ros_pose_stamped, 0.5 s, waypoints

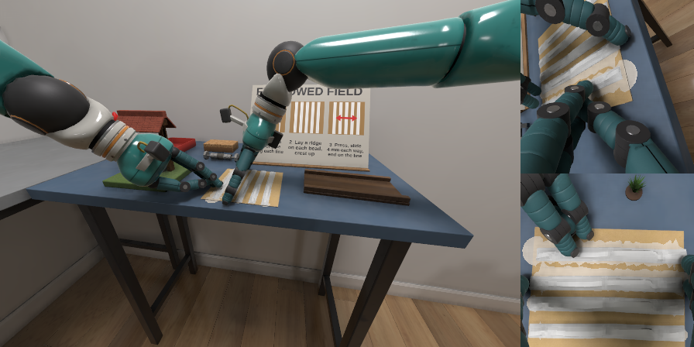R 549 11 815, 11 41 -90, 98 -20 3, 126, tips 0 -82 142, 12 75 146, -12 79 144. L 512 77 810, 24 -68 -70, -65 42 -64, 0, tips 0 -22 140, 12 -22 157, -12 -22 157. Base. Head -5 25. Camera 193 -8 989, 90 -8 -42, -9 -100 0
right_pose: {position: {x: 0.5490, y: 0.0110, z: 0.8155}, orientation: {x: -0.753, y: -0.621, z: -0.178, w: 0.127}}
right_gripper: {position: 0.1261}
right_thumb: {thumb_x: 0.0000, thumb_y: -0.0821, thumb_z: 0.1417}
right_index: {index_x: 0.0115, index_y: 0.0753, index_z: 0.1458}
right_middle: {middle_x: -0.0115, middle_y: 0.0794, middle_z: 0.1436}
left_pose: {position: {x: 0.5122, y: 0.0774, z: 0.8098}, orientation: {x: 0.371, y: -0.843, z: 0.389, w: 0.027}}
left_gripper: {position: 0.0000}
left_thumb: {thumb_x: 0.0000, thumb_y: -0.0221, thumb_z: 0.1402}
left_index: {index_x: 0.0115, index_y: -0.0220, index_z: 0.1571}
left_middle: {middle_x: -0.0115, middle_y: -0.0219, middle_z: 0.1572}
base: {forward: 0.0000, left: 0.0000, turn_left: 0.000}
head: {pan: -0.092, tilt: 0.434}

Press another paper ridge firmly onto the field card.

right_pose: {position: {x: 0.5509, y: 0.0159, z: 0.8142}, orientation: {x: -0.753, y: -0.621, z: -0.178, w: 0.127}}
right_gripper: {position: 0.1260}
right_thumb: {thumb_x: 0.0000, thumb_y: -0.0771, thumb_z: 0.1436}
right_index: {index_x: 0.0115, index_y: 0.0732, index_z: 0.1469}
right_middle: {middle_x: -0.0115, middle_y: 0.0744, middle_z: 0.1461}
left_pose: {position: {x: 0.5120, y: 0.0774, z: 0.8073}, orientation: {x: 0.373, y: -0.843, z: 0.387, w: 0.029}}
left_thumb: {thumb_x: 0.0000, thumb_y: -0.0319, thumb_z: 0.1314}
left_index: {index_x: 0.0115, index_y: -0.0192, index_z: 0.1568}
left_middle: {middle_x: -0.0115, middle_y: -0.0037, middle_z: 0.1528}
base: {forward: -0.0003, left: -0.0001, turn_left: 0.000}
